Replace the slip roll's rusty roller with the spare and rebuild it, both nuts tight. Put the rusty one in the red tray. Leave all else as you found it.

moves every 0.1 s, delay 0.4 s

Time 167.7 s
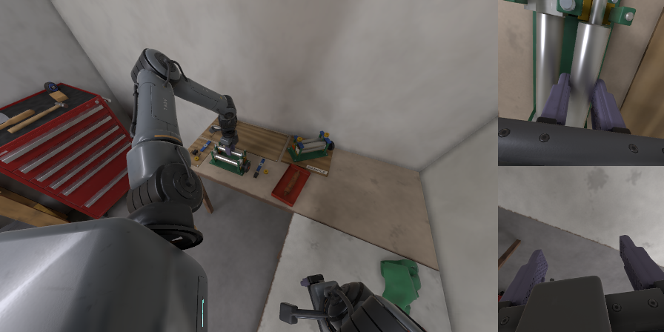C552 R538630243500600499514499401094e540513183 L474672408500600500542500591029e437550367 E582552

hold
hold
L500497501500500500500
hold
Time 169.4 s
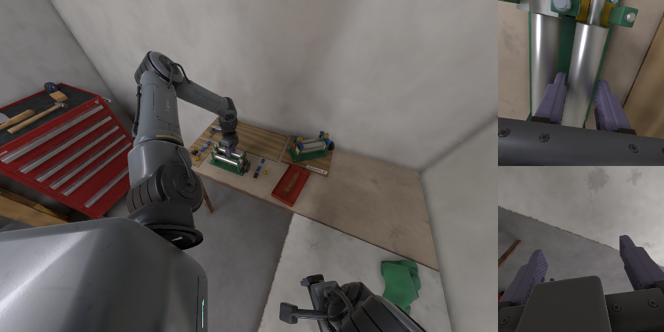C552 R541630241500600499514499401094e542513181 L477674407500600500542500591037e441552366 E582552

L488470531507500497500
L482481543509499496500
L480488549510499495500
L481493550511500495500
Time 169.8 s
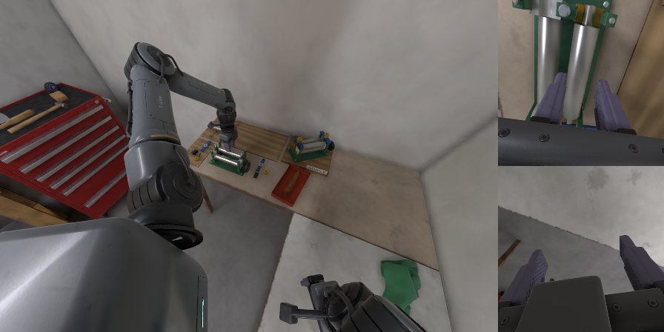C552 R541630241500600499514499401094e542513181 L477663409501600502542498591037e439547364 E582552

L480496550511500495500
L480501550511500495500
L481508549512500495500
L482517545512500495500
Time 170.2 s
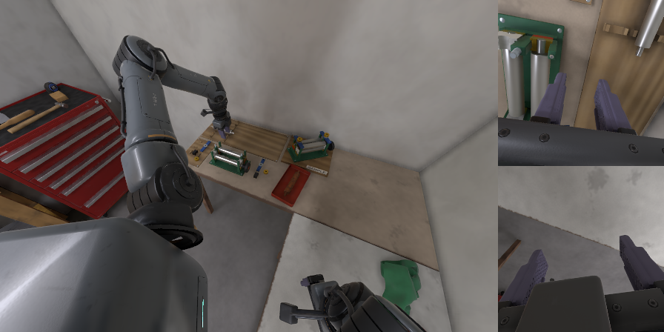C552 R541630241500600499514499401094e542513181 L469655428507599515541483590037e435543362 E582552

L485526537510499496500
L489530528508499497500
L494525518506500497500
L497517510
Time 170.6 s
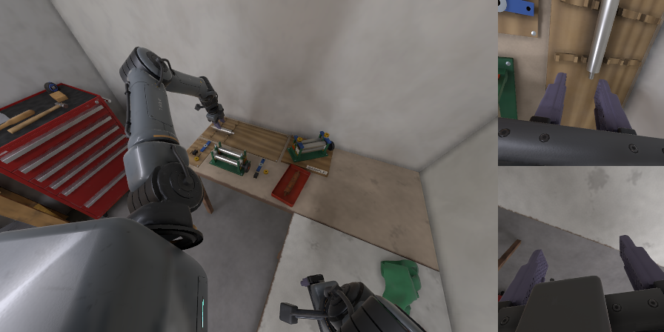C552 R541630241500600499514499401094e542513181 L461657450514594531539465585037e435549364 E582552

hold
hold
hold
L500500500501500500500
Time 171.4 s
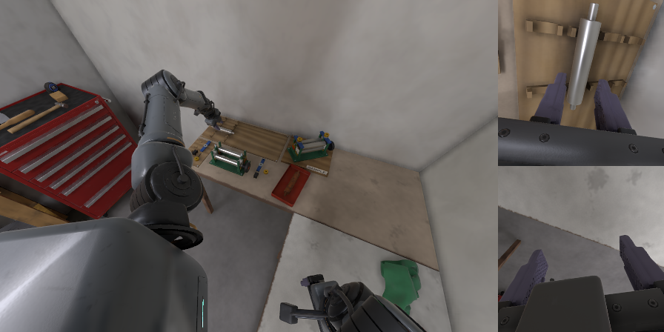C552 R541630241500600499514499401094e542513181 L456669461519589541536455581037e440563368 E582552

L500501499
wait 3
L501507503
L502515507
L504521510
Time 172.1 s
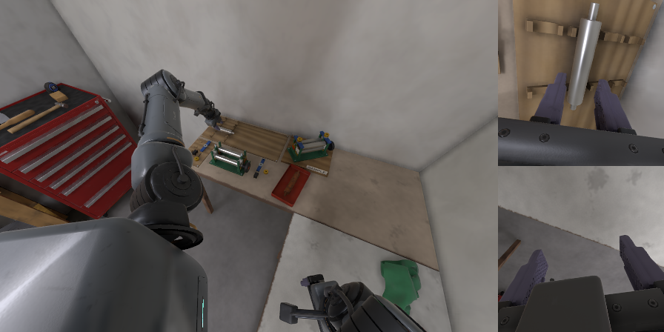C552 R541630241500600499514499401094e542513181 L456669461519589542536454581037e440563368 E582552

L504522512
L504518511
L504514510
L507510508501501500500
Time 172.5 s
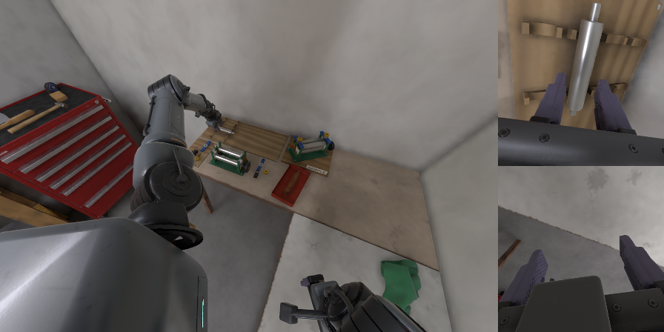C552 R541630241500600499514499401094e542513181 L457674463519589542536454581037e442567369 E582552

L509510504
L502509503500500500500e496532492
L497507501e494526492
L495504500500499500500
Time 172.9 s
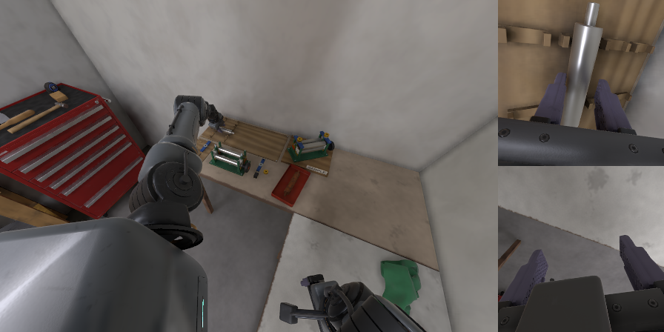C552 R541630241500600499514499401094e542513181 L459681468518589542537454581037e454581370 E582552

L498500501
L500500501500500500463
L500500500
hold
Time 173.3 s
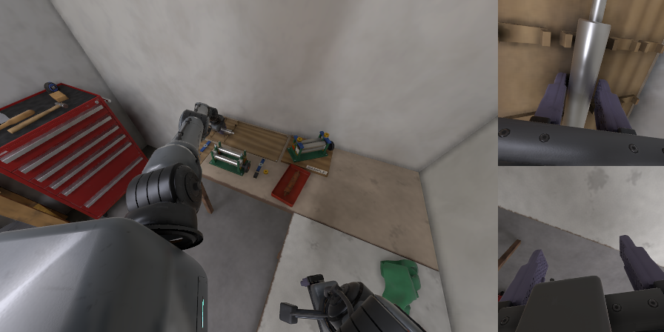C552 R541630241500600499514499401094e542513181 L460685468519589541537455581037e454594367 E582552

hold
hold
hold
hold
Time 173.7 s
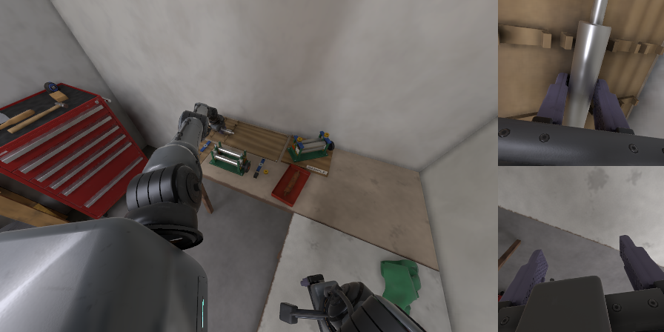C552 R541630241500600499514499401094e542513181 L459684468519589541537455581029e454595367 E582552

Le501494502
Le502490503
Le502489503
hold
Le499494502
hold
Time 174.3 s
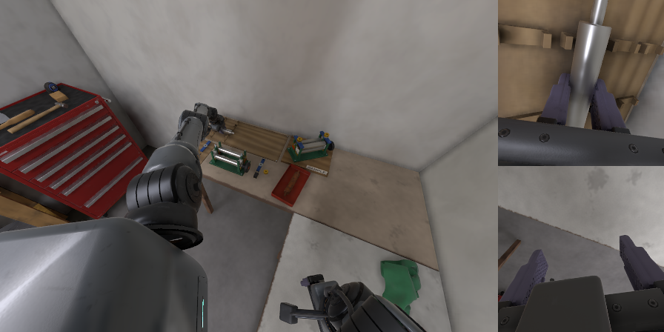C552 R541630241500600499514499401094e542513181 L459684468519589541537455581029e454594367 E582552

L500497501
L500493500
L500487501
L499479503
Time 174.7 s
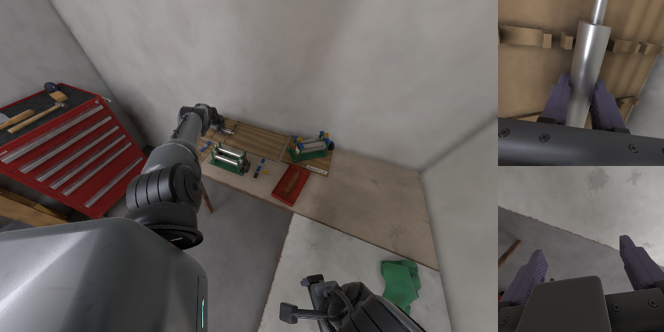C552 R541630241500600499514499401094e542513181 L459684468519589541537455581029e454590369 E582552

L499469500
Re500500501 L501457492e481442500
L503449485
L506447481499500500500
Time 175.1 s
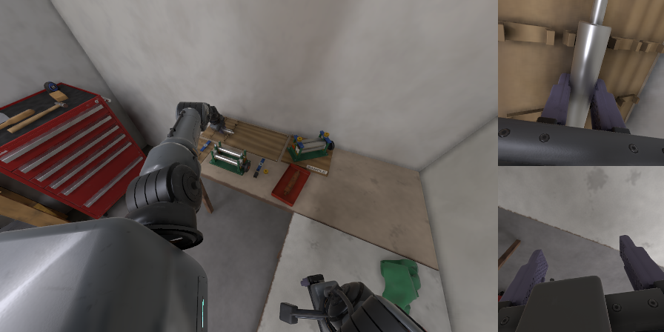C552 R538629242500600499513499401094e539513182 L458683469519589541537455581029e452585372 E582552

L508454471497500500500
L510463461496501501500
L511475453495501502500
L512487448493500503500
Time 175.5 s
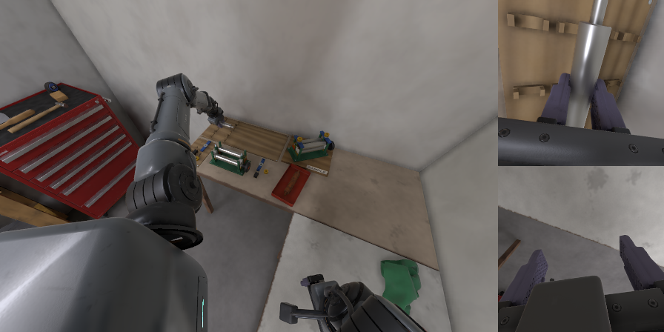C552 R538630243500600499514499401094e540513183 L456667466518589541537455581029e444562371 E582552

L512495445492500503500
L512498445492500503500
L511498445492500503500
L511499444492500503500e504480489
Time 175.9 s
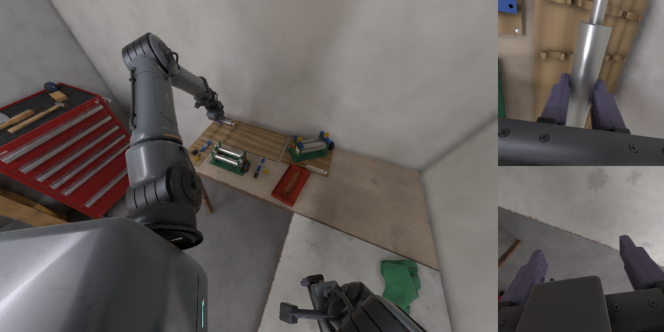C553 R541630241500600499514499401094e542513181 L463651447516592536538460583029e442539362 E582552

L511500445492500503500e505482490
L511501446492500503500e505487492
L509507457494500503500
L506516470496500502500
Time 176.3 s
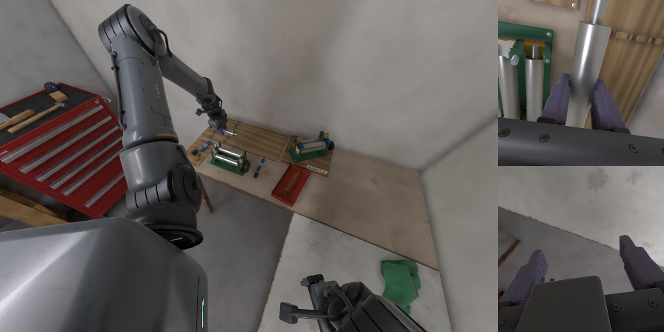C552 R538630243500600499514499401094e540513183 L465650425511596525540473587029e438528358 E582552

L503520484
L501519494499499500500
L501512499
L500504501
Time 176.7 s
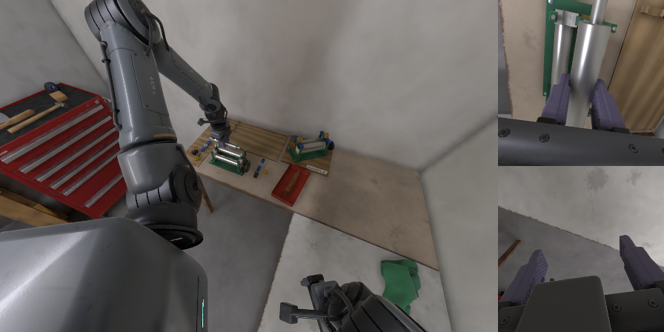C553 R541630241500600499514499401094e542513181 L472653401506599515542484589029e442522353 E582552

hold
hold
hold
hold
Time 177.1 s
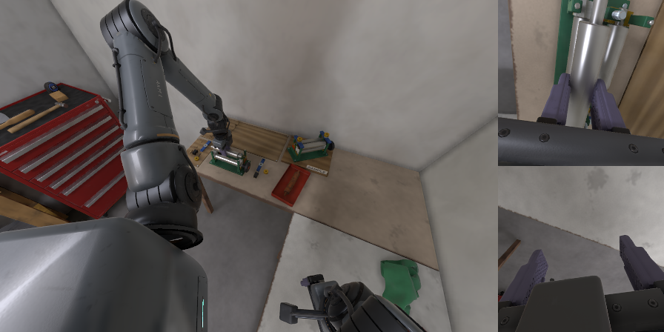C553 R541630241500600499514499401094e542513181 L473661396506599513541486590029e443527357 E582552

hold
L500496502
hold
L500497501
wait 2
L500498501
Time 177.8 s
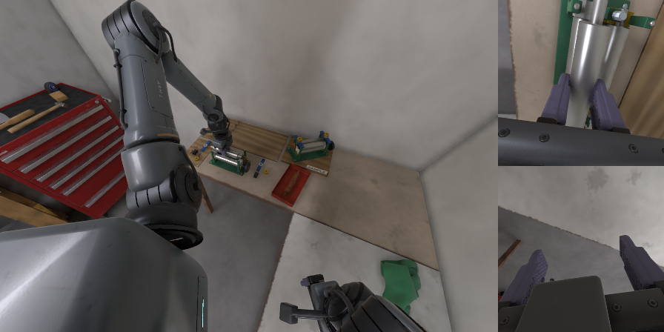C553 R541630241500600499514499401094e542513181 L473661396506599513541486590029e444527357 E582552

L500500501
L500502501
L500503500
L500503500
L500503501
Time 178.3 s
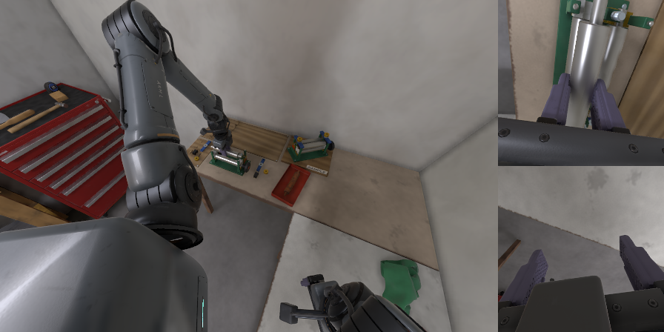C553 R541630241500600499514499401094e542513181 L473662397506599513541486590029e444527357 E582552

L500503501
L500502500
L500502500
L500503501
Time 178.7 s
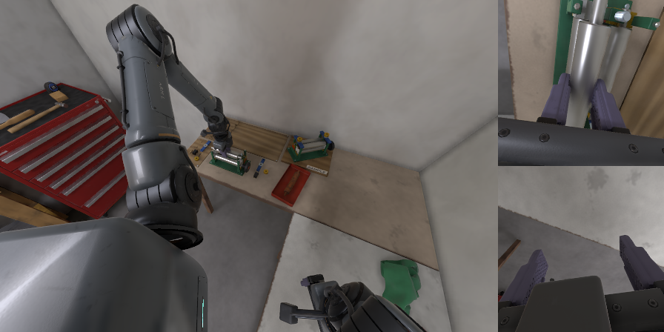C553 R541630241500600499514499401094e542513181 L473664397506599513541486590029e444529358 E582552

L500503501
L500503501
L500503501
L500503501
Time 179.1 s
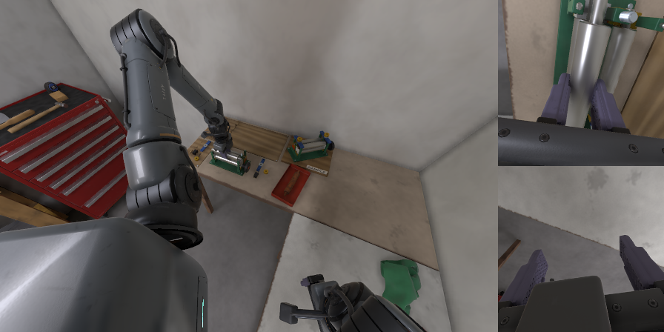C553 R541630241500600499514499401094e542513181 L473666396506599513541486590029e444531359 E582552

L500502500
L500502500
L500502501
L499501501
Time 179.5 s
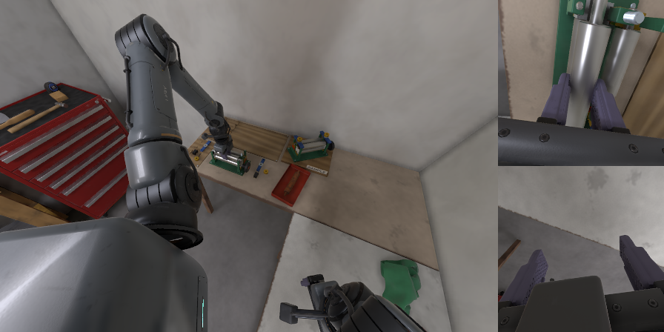C553 R541630241500600499514499401094e542513181 L473669397506599513541486590029e445533361 E582552

hold
hold
L500497500
hold
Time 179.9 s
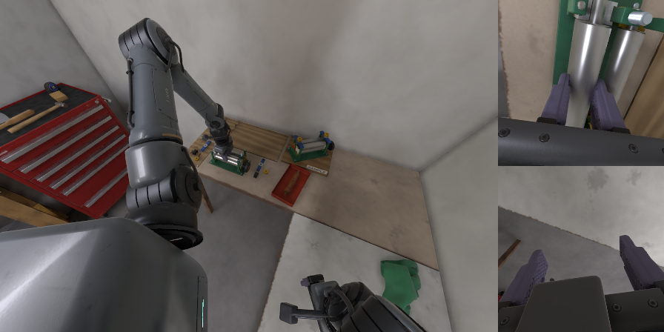C553 R541630241500600499514499401094e542513181 L473671397505599513541486590029e445535361 E582552

hold
hold
L500500501500500500510
L500500501500500500508
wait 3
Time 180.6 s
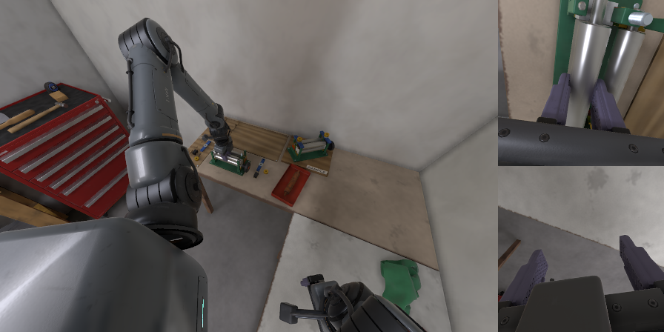C553 R541630241500600499514499401094e542513181 L473671397505599513541486590029e445535361 E582552

hold
L500499500
L500492500
L500484499
L500474499
L499466500500501500500
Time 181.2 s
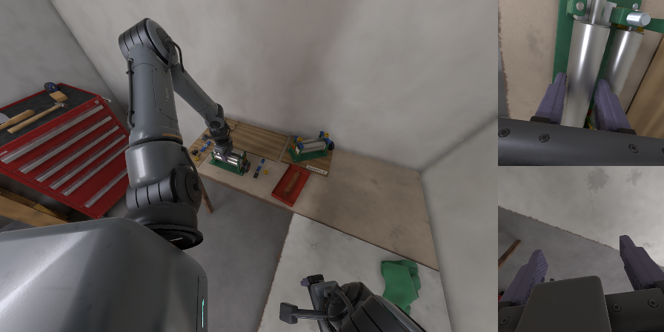C552 R541630241500600499514499401094e542513181 L473671397506599513541486590037e445535361 E582552

L492467504500505500500
L484473508500510501500
L477484511500515502500
L472494513501517502497
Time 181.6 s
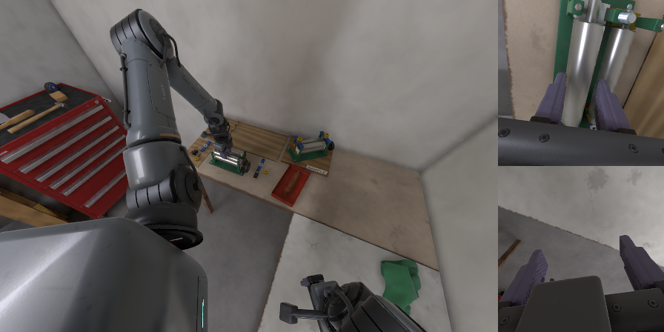C552 R541630241500600499514499401094e542513181 L473664396506599513541486590037e444530358 E582552

L470499513501518502500
L470500513501518502500
L471501514501518503500
L470501514502518503500
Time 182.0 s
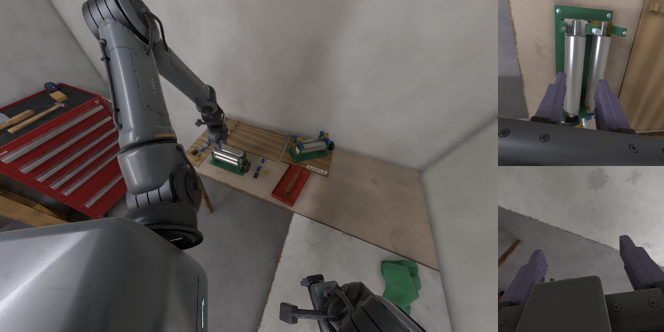C552 R541630241500600499514499401094e542513181 L467653400506599512554486583037e442521352 E582552

L470501513502518502500
L470501513501518502500
L471501513501518502500
L471500513501518502500
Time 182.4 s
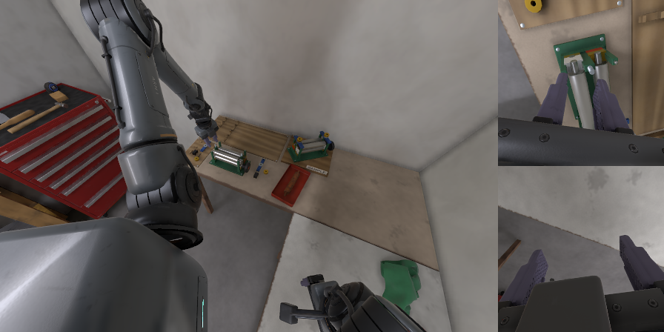C552 R541630241500600499514499401094e542513181 L454653406506599512575488565034e442521352 E582552

L472502513501518503500
L474504512501518503500
L477508510500518503500
L480511508499518503497
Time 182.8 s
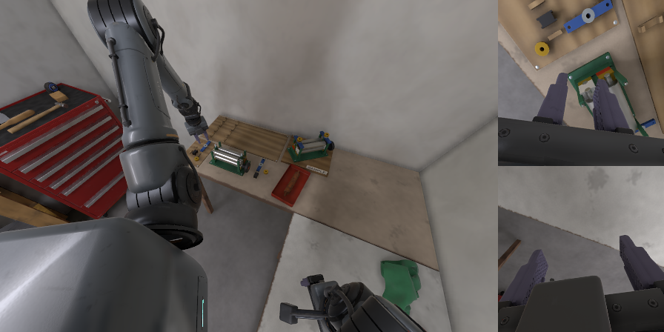C552 R541630241500600499514499401094e542513181 L440653412506599512590489542034e442523354 E582552

L484515506499517503497
L487518505499517503497
L490521503498518503497
L492523502497518503500
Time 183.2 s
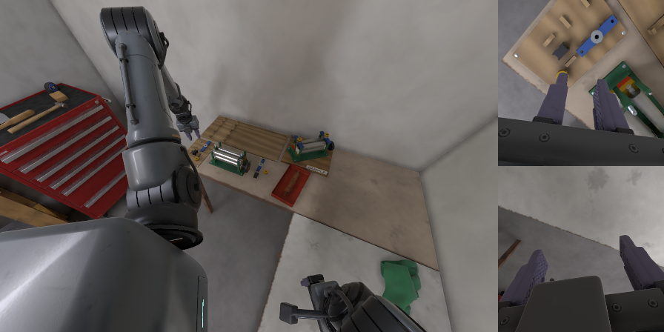C552 R541630241500600499514499401094e542513181 L429655417505599512599493515034e442529357 E582552

L495526501496517503500
L498528500496517503500
L499525500497515502500
L499519499497511501500
